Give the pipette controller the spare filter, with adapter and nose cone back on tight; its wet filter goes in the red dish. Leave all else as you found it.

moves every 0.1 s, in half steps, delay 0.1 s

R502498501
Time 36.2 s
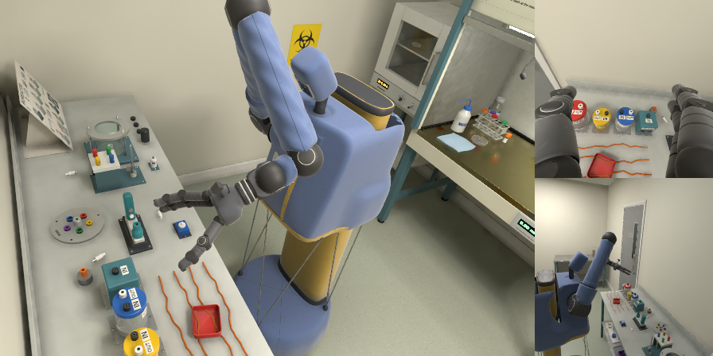C539 R466680414418545465456489589152t500408677i515590678m485590678e497579523

R502496501
R502490501e497496498
R502484501e498488496
R503478502e498480496
R503472502e498476496
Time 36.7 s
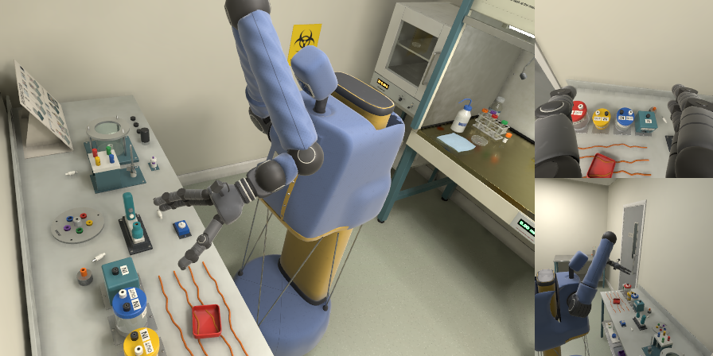C539 R466678414418545465456489589152t500408677i515590678m485590678e497577523

R502464501e497470498
R502458501e497464498
R502454501e497460498
R503448499e497458501
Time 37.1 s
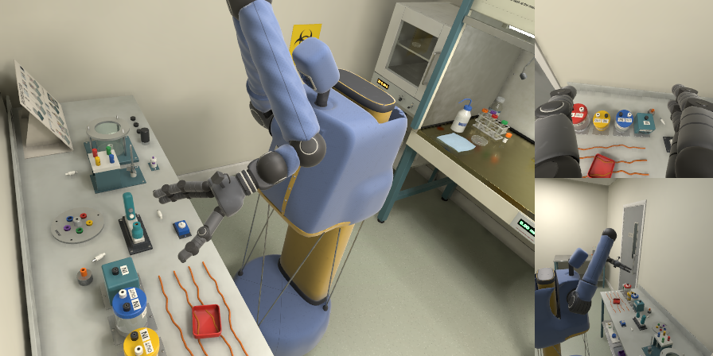C539 R466670414418545465456489589152t500408677i515590678m485590678e497568523

R503448499e496458502
R503452502e497460501
R503456502e497462498
R502458501e498462496
